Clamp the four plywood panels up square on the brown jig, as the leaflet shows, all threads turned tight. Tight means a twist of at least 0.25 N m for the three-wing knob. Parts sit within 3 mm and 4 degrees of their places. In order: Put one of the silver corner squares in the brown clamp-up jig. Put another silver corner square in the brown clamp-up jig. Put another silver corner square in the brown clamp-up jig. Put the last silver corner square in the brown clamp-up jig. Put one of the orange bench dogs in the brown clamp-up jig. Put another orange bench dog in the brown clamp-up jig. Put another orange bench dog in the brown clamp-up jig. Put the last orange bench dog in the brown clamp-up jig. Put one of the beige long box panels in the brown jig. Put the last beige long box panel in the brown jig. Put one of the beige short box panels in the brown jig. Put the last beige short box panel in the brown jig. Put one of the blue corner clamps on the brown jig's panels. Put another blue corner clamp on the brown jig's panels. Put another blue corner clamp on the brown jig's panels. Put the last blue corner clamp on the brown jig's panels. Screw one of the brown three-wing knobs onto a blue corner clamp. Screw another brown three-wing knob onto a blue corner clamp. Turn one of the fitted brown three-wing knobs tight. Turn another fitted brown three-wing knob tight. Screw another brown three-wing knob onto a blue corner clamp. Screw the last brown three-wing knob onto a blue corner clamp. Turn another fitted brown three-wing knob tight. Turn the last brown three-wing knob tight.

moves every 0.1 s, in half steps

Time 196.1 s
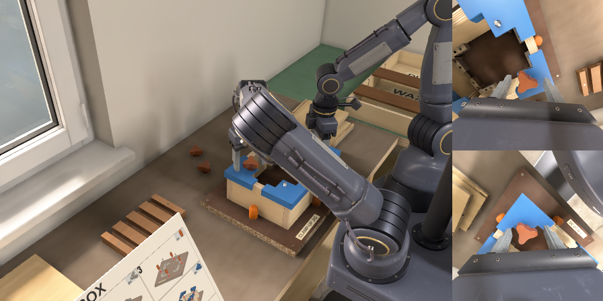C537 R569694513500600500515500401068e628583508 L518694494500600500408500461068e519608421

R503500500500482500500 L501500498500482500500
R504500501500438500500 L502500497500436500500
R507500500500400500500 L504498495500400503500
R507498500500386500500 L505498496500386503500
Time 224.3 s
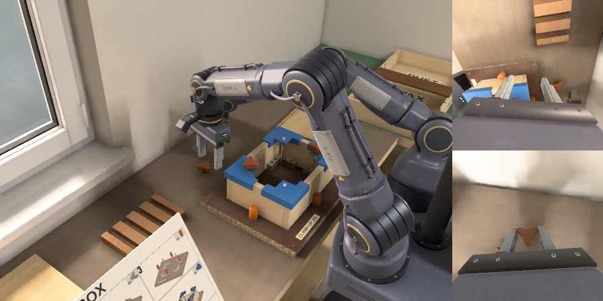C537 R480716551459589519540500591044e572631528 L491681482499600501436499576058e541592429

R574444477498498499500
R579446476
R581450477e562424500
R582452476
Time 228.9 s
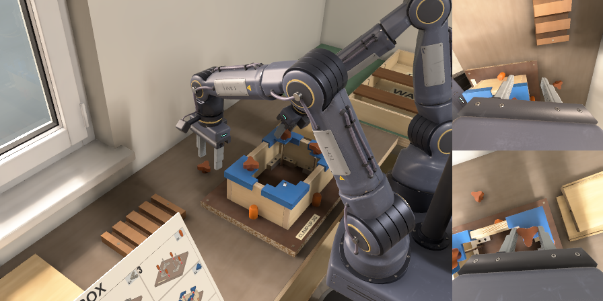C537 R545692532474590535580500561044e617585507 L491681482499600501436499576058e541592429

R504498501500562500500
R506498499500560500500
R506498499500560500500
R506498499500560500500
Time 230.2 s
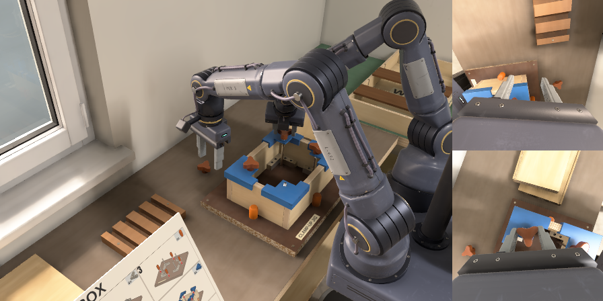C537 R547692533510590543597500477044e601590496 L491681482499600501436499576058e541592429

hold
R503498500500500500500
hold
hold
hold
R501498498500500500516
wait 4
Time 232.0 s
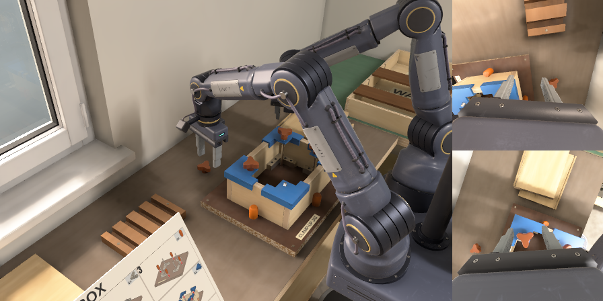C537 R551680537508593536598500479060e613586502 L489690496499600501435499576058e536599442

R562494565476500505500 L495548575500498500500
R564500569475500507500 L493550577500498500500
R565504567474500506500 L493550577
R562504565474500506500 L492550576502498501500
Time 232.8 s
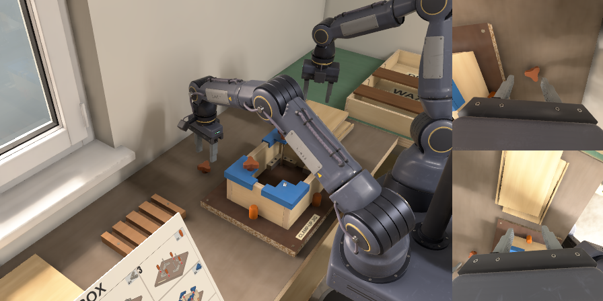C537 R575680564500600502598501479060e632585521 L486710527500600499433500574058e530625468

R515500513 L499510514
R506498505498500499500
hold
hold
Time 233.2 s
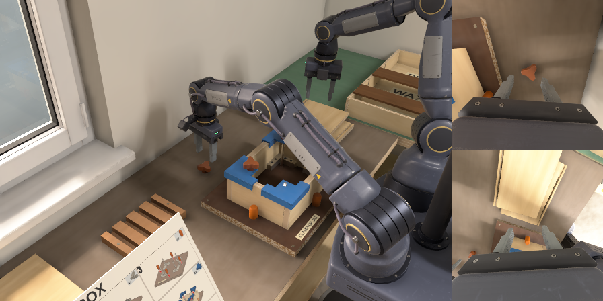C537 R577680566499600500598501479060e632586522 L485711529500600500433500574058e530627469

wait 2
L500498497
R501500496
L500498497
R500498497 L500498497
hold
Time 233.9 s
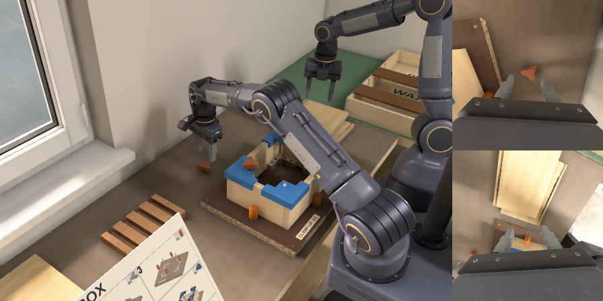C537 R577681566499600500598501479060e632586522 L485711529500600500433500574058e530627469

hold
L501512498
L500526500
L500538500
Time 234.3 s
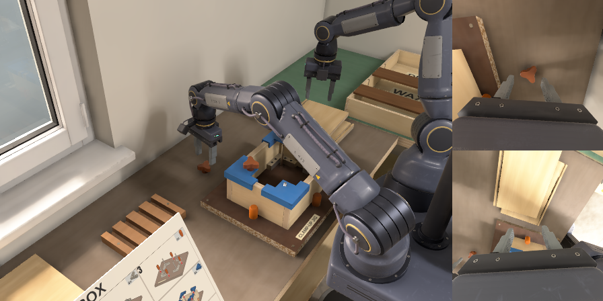C537 R577681566499600500598501479060e632586522 L485715529500600500433500574058e530629470

L501542498
L501542498
L500536497
L500528497
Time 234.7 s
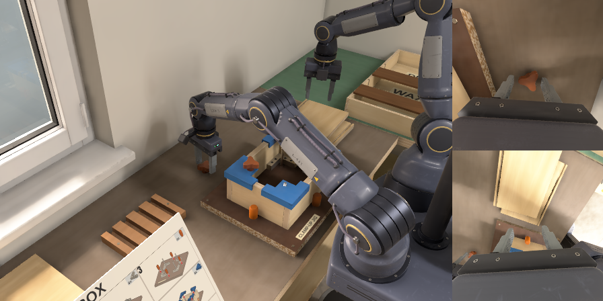C537 R577681566499600500598501479060e632586522 L485724529500600500433500574058e528633471

L502520497
L501508498
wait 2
L501498498500500500467
hold
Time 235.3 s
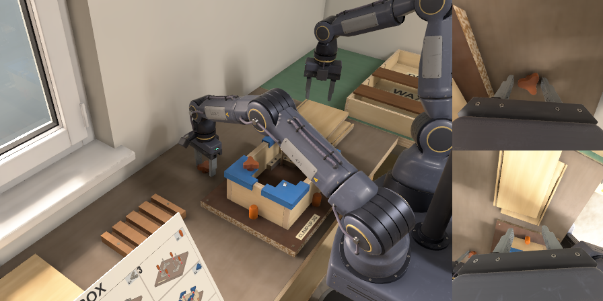C537 R577681566499600500598501479060e632586522 L485726529500600500433500574058e528635472

hold
hold
hold
hold
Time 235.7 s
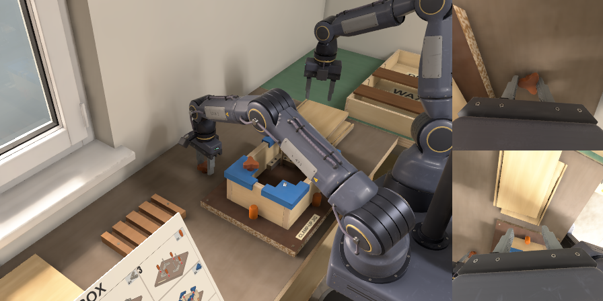C537 R577681566499600500598501479060e632586522 L485726529500600500433500574039e528635472

L501496498
L501478498
L502456497
L505434494
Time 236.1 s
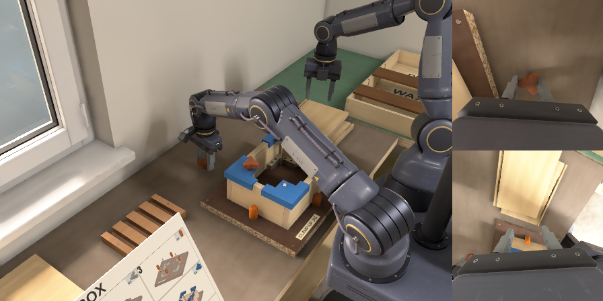C537 R577681566500600500598500479060e632586522 L485720529500600500433500574039e529632471

L507416490
L512406487
L520408483500502500500
L528414471
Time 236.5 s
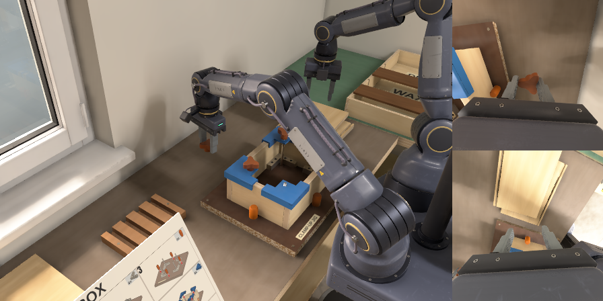C537 R577681566500600500598500479060e632586522 L488703526500600500433500574039e533620466

L537420463
L547430455500502500500
L555442448
L561458443
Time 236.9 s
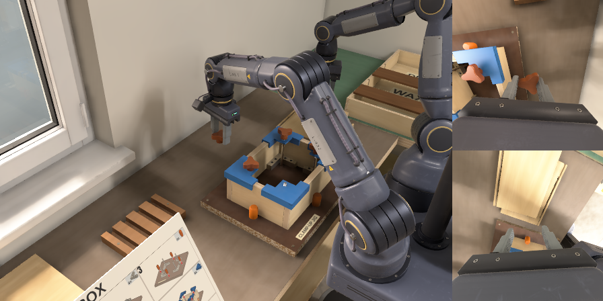C537 R577681566500600500598500479060e632586522 L497688517499600500434499575039e540604455

L568470438498502499500
L568482433
L568488433500502500500
L571490433e528460431
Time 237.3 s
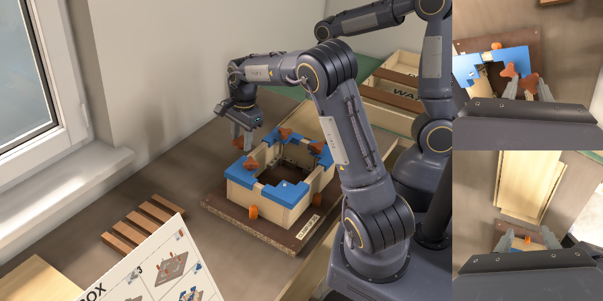C537 R577681566500600500598500479060e631586522 L512683504499600500435499576039e548592441

L571490433498502499500
L571490433498504499500
L570492435
L570496435501502498500
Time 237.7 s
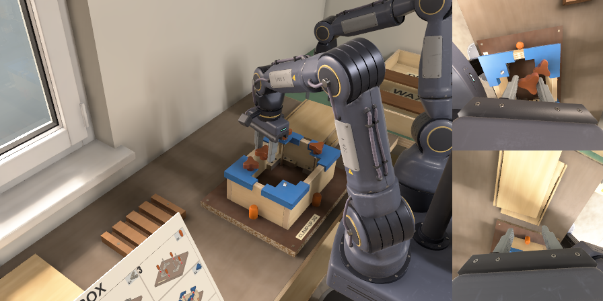C537 R577681566500600500598500479060e631586522 L530681488499600500437499578039e555585426

L570502435
L561510443498502499500
L547518455
L527522473
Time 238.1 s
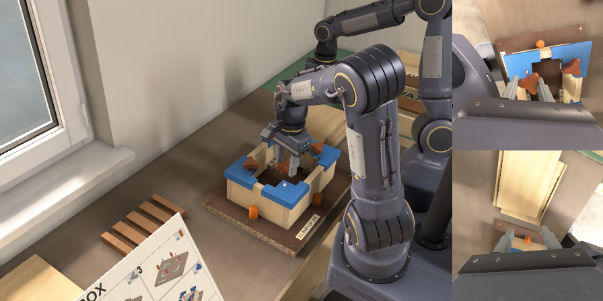C537 R577681566500600500598500479060e631586522 L541684476500600500438500578039e559583414

L512522487
L505512496
hold
L501500498
hold
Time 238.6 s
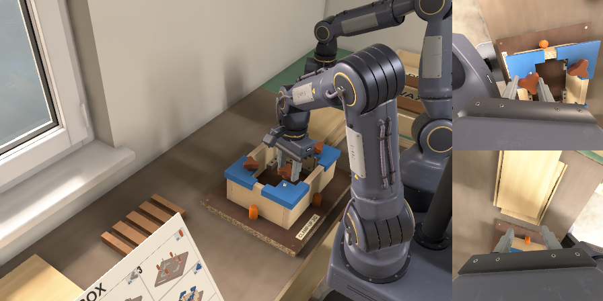C537 R577681566500600500598500479060e631586522 L542687476500600500438500578039e559583414

hold
L501502498502502501500
L502506501
L502508501500502500500
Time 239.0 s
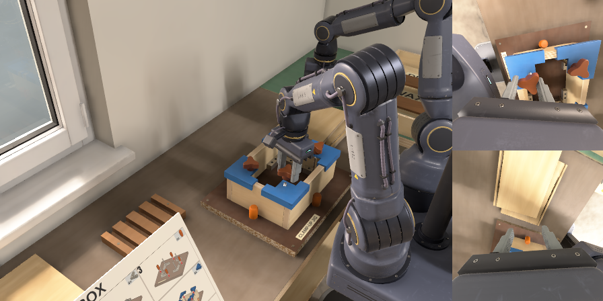C537 R577681566500600500598501479060e631586522 L542688476500600500439499579039e559583414

L500510500500502500500
L500510500
L501508498
L501508498
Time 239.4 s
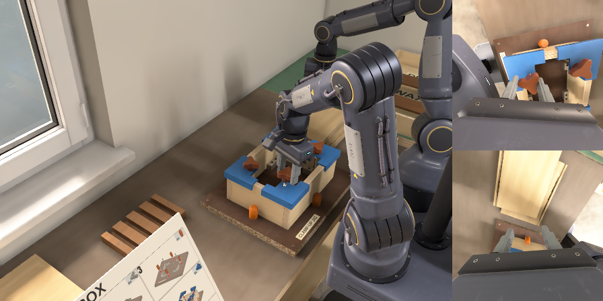C537 R577681566500600500598500479060e631586522 L542690476500600500439500579039e559583416

L501510498
L500510497
L500508497
L501508498
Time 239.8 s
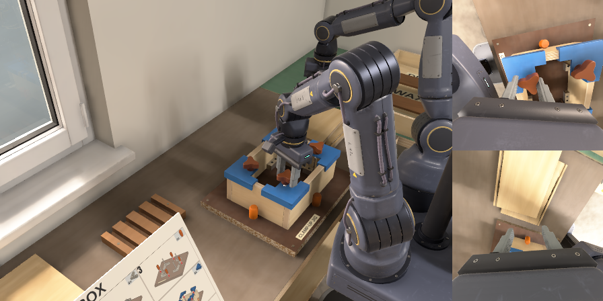C537 R577681566500600500598500479060e631586522 L542692476500600500439500579039e558583418

L501508498
L501506498
L501498498
hold
hold
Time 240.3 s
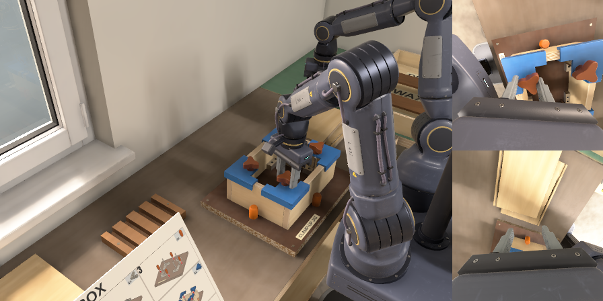C537 R577681566500600500598500479060e631586522 L542693476500600500439500579039e558583418

hold
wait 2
R496498492500478500500
R487498483500454500503
R482498474500432500500
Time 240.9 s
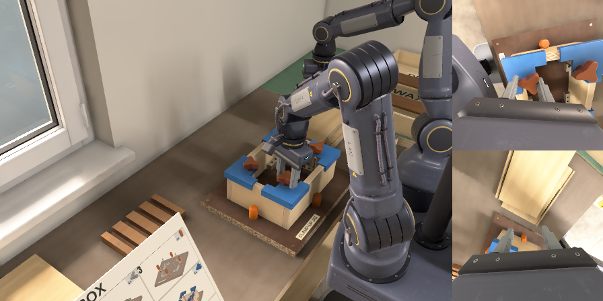C537 R575680564499600500600501503060e631586522 L542693476500600500439500579039e558583418

R478496469500412500500
R475496467500402500500
R473496466500400500500
R473496466500400500500
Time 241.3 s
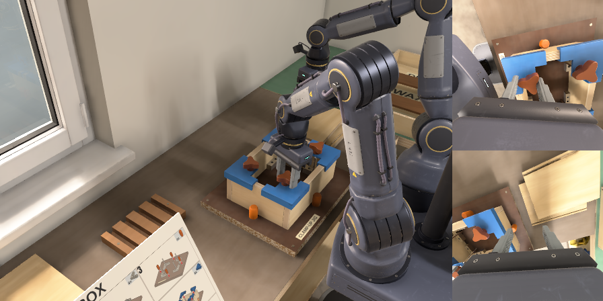C537 R569680557500600500571500570063e631586524 L542693476500600500439500579039e558583418

R475496467500400500500
R473496466500398500500
R473496466499400502500
R473496466499396502500
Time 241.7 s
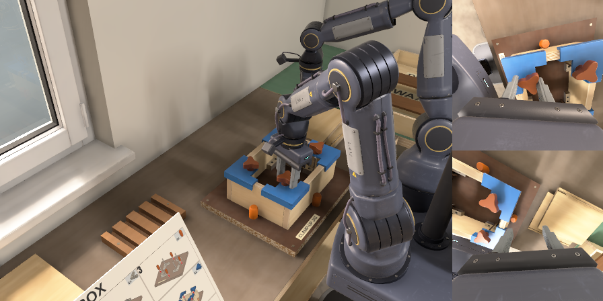C537 R563679550500600499511501599063e630587525 L542693476500600500439500579039e558583418

R473496466500400500500
R473496466500400500500
R475496467500400500500
R474498464500398500500
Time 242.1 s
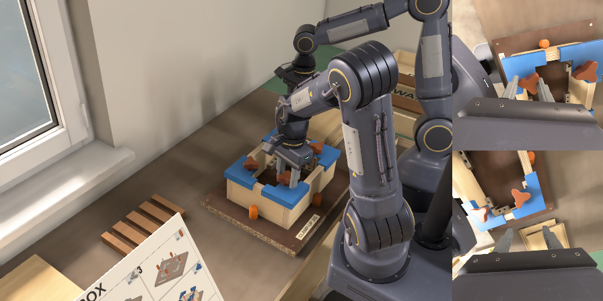C537 R557679543501600499439501579063e627588527 L542693476500600500439500579039e558583418

R473496466500398500500
R475496467499402502500
R473496466499400502500
R477496471500412500500
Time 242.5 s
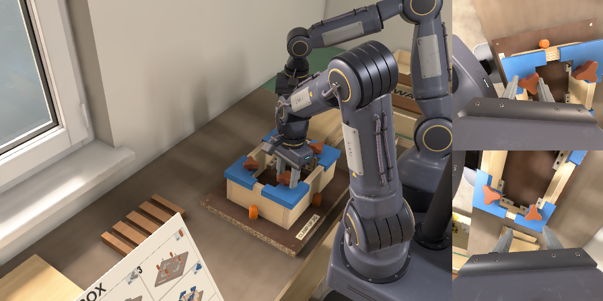C537 R550678535501600500400501506063e623590529 L542693476500600500439500579039e558583418

R480498473500424500500
R487498481499444502500
R492498487499464502500
R498498493500484500500
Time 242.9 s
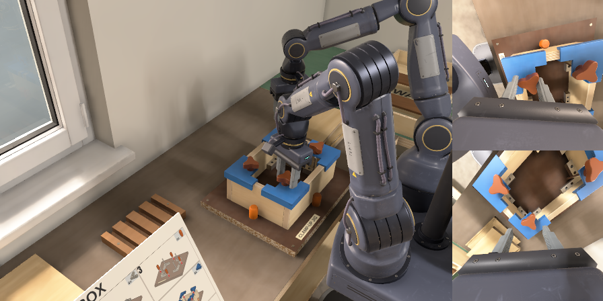C537 R548678531500600499405500469063e621592531 L542693476500600500439500579039e558583418

hold
R501498498502500501500
hold
hold
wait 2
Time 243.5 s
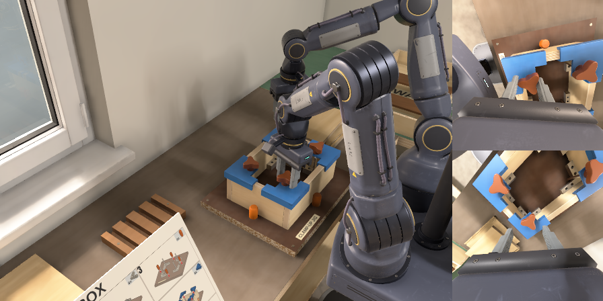C537 R547678531500600500405500469063e621592531 L542693476500600500439500579039e558583418

R501512498
R501528498500502500500
R501538498
R501542498500502500500
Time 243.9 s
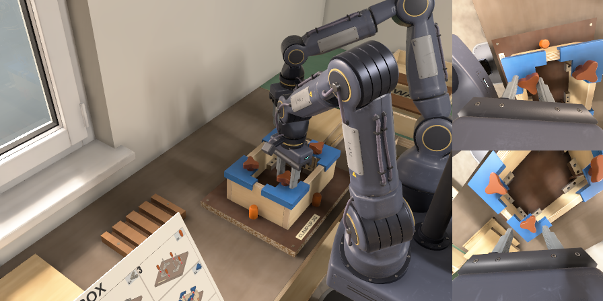C537 R547682531500600500405500469063e619593532 L542693476500600500439500579039e558583418

R501544498
R501538498
R501528498
R501520498
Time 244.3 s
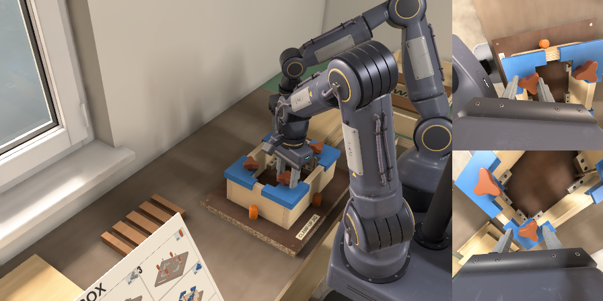C537 R547692531500600500405500470063e616595533 L542693476500600500439500579039e558583418

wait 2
R501498498
hold
R501500498500500500461
hold
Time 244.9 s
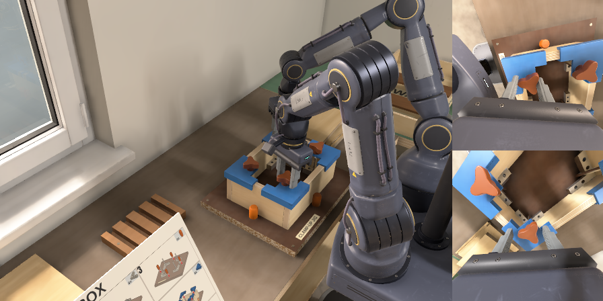C537 R547693531500600500405500470063e615595533 L542693476500600500439500579039e558583418

hold
hold
hold
hold
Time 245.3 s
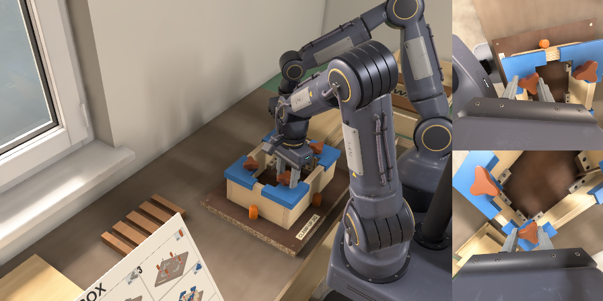C537 R547693531500600500405500470039e615595533 L542693476500600500439500579039e558583418

R501498498500508500500 L501498498500508500500
R502498497500544500500e497492483 L500500497500544500500
R502498494500584503500 L498500496500580500500
R502498494502600501500 L498500496500594500500
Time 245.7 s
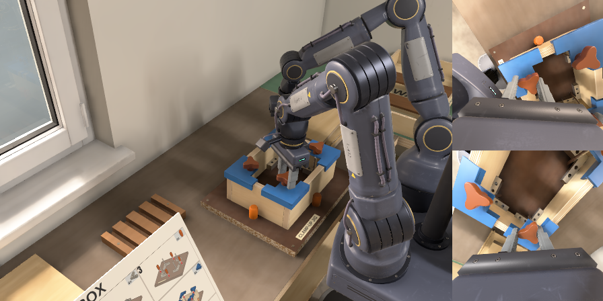C537 R547693531500600500400500493039e614594530 L542693476500600500459500591039e557584418

R499498494502604501500 L497500498500598500500
R499498494502604501500 L497500498500600500500
R499498494502604501500 L498500499500600500500
R498498496502604501500 L498500499500598500500
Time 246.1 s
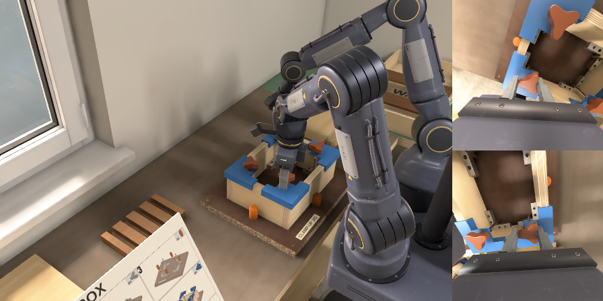C537 R547693530500600500432500573039e613592525 L541693476500600500541500591039e553585416

R498498496502606501500 L498500499500600500500
R497498498502604501500 L500500500500600500500
R497498498500604500500 L500500500500600500500
R497498498501604498500 L500500500500600500500
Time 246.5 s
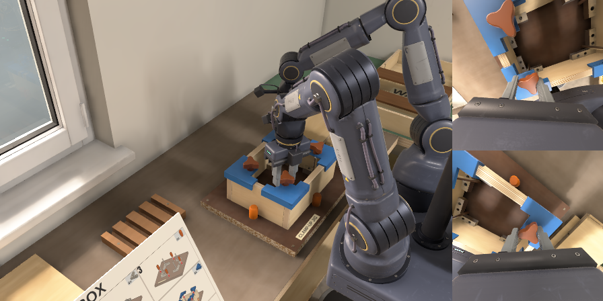C537 R546693530500600500495500600039e610590519 L540693477500600500589500547039e550586416

R497498500501604498500 L500500500500600500500
R497498500502604501500e483496465 L500500500500598500500
R497498500503606500500 L502500501500600500500
R499498502501604498500 L503500500500600500500
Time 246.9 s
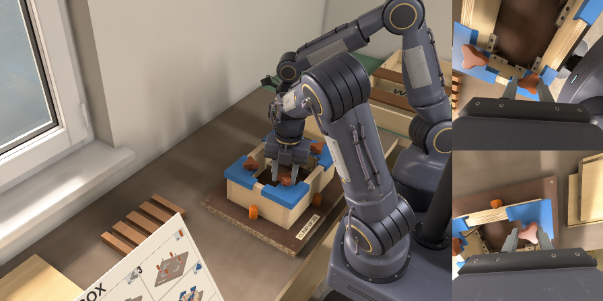C537 R545693530500600500576500565039e607590512 L540693478500600500593500463039e546587415

R499498502500602500500 L503500500500600500500
R500498503501604498500 L503500500500600500500
R500498503501602498500 L503500500500598500500
R502498501501604498500 L504500498500598500500
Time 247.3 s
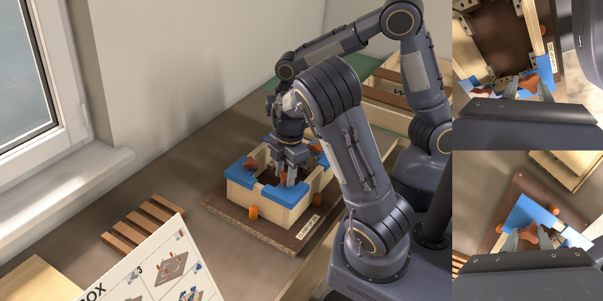C537 R545693531500600500600500493039e604590506 L541693478500600500542500409039e543589415

R503498502501606498500 L504500498500600500500
R503498502500604500500 L504500498500600500500
R504498501500604500500 L502500497500600500500
R504498501500604500500 L504500495500600500500
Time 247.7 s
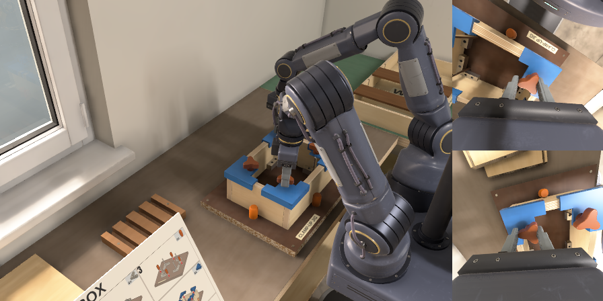C537 R545693532500600500571500430039e601591498 L542693478500600500477500403039e540591413

R506498499500604500500e479512455 L504500495500600500500
R506498499500604500500 L504500495500600500500
R504498498498606499500 L502500494500602500500
R505498496498606499500 L502500494500602500500
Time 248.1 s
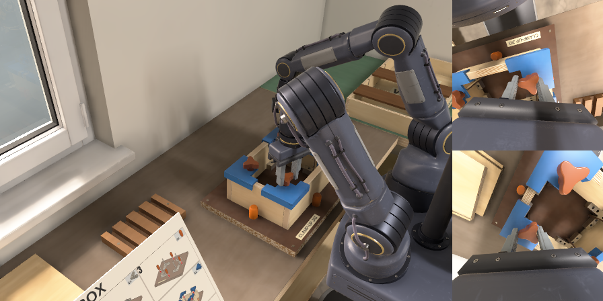C537 R546694532500600500490500401039e596593488 L543693478500600500411500454039e536593412

R505498496500596500500e474522454 L501500496500592500500
R502498497500558500500 L501500496500556500500
R502498497500520500500
L501500498500502500500
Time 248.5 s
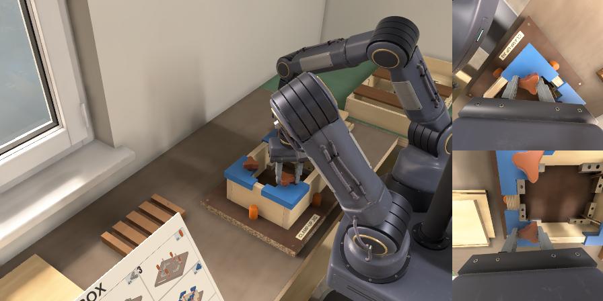C537 R547694532500600500446500416039e593596481 L543693477500600500400500496039e534594411

hold
R501498498500500500500
hold
hold
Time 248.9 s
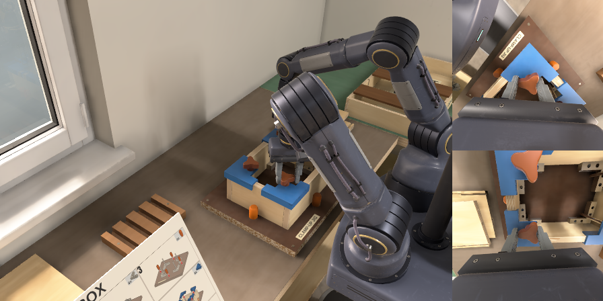C537 R547694532500600500445500417039e593596481 L543693477500600500400500496039e534594411

hold
R501498498500498500529 L501500498500500500529
hold
hold
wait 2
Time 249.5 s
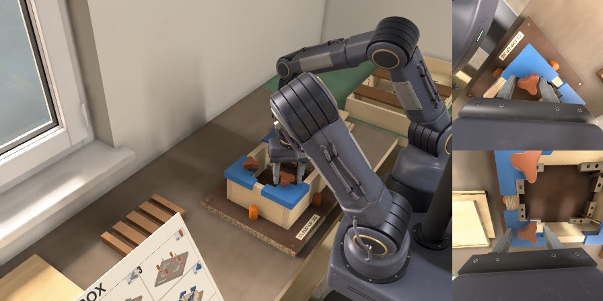C537 R547693532500600500445500416064e593596481 L543693477500600500400500496051e534594411

hold
R503500500500496500500 L502498501500498500500
R502498501500460500500 L502498501500462500500
R499496502500414500500 L500498503500414500500
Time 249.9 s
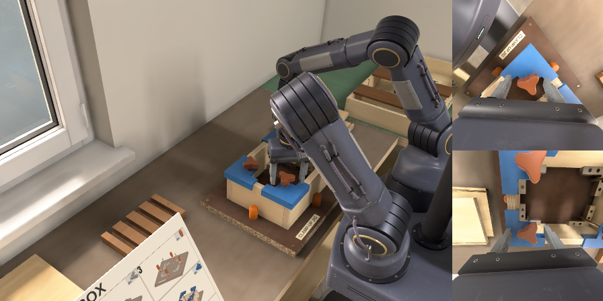C537 R547693532500600500456500410068e594595483 L542694477500600500401500484068e534594411

R496496502500390500500 L501498506500390503500
R497498500500386500500 L499498504500386503500
R498498499500386500500 L499500502500386500500
R498498496500386500500 L498500503500386500500
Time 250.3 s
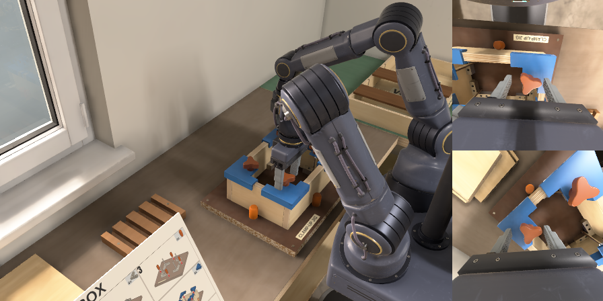C537 R546693532500600500539500408068e599592493 L542694478500600499447499415068e539591413

R498500496500388500500 L498498503500388500500
R500500497500388500500 L497498500500388500500
R501498496498386499500 L497498498500386500500
R502498494498386499500 L498498496500384500500
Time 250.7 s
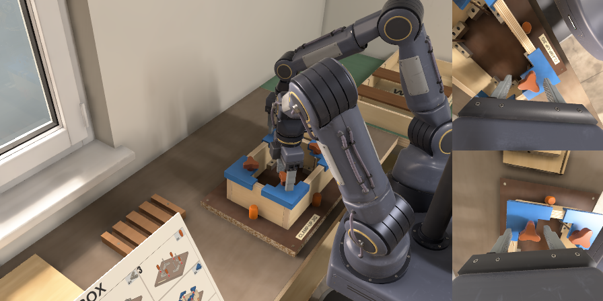C537 R545693531500600500592500460068e603590502 L541693478500600499519499402068e542589415

R502498494500386500500 L498500496500384500500
R502498494499386502500 L498500496500384500500
R504500495500388500500 L499498494499386502500
R505500496500388500500 L501498496500386500500
